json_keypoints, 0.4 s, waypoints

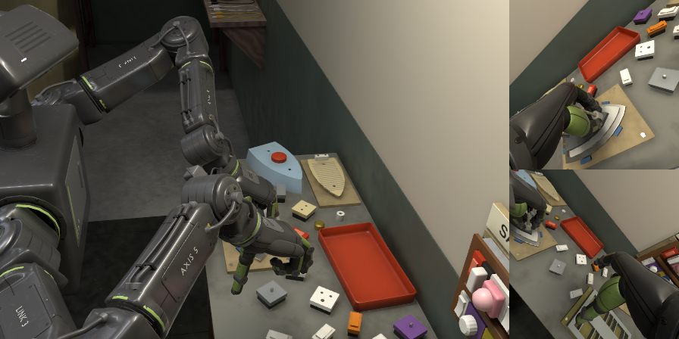R 416 -226 156, 1 -1 -100, 94 34 0, 96, tips 15 -12 123, 23 106 124, 6 106 125, -10 40 66, -21 39 60. L 437 17 56, 0 0 -100, -100 0 0, 9, tips 14 -34 124, 24 -57 126, 6 -58 125, -9 -41 57, -21 -40 52. Base. Camera 271 -856 782, 15 82 -55, 99 -16 3
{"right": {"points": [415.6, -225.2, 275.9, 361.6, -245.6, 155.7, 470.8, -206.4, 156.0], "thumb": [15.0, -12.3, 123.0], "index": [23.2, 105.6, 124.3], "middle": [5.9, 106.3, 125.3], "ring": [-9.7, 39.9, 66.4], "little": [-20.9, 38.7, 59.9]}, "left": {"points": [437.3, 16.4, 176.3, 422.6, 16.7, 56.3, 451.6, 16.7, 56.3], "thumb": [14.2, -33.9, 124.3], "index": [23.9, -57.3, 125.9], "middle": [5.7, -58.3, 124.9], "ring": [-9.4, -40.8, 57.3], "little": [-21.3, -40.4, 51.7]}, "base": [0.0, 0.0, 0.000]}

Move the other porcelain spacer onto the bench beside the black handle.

{"right": {"points": [415.7, -224.9, 275.9, 361.7, -245.5, 155.8, 470.8, -206.2, 156.0], "thumb": [14.9, -12.0, 123.1], "index": [23.3, 105.6, 124.3], "middle": [5.5, 106.3, 125.3], "ring": [-9.8, 39.9, 66.7], "little": [-21.2, 38.9, 60.3]}, "left": {"points": [437.4, 16.1, 185.3, 427.2, 16.3, 65.3, 447.2, 16.3, 65.3], "thumb": [17.1, -45.9, 121.3], "index": [22.9, -49.3, 122.9], "middle": [5.7, -54.3, 122.9], "ring": [-10.1, -43.5, 55.6], "little": [-21.6, -42.1, 51.1]}, "base": [-0.1, 0.1, 0.000]}
